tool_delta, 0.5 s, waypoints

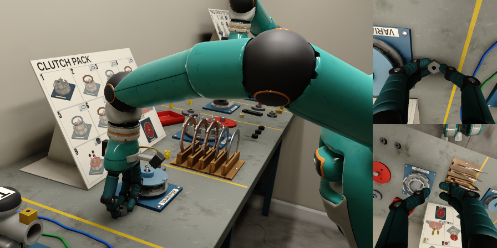R 152 203 1060, 0 100 0, -6 0 -100, 17, tips 0 -18 146, 12 16 147, -12 16 147. L -93 390 650, 0 100 0, -36 0 -93, 17, tips 0 17 145, 12 -18 146, -12 -17 146. Base. Camera 406, 3 30 95, 100 -10 0

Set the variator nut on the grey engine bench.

R500500500500500500501t500500500i500500500m500500500 L500500500500500500514t500509500i500492500m500492500
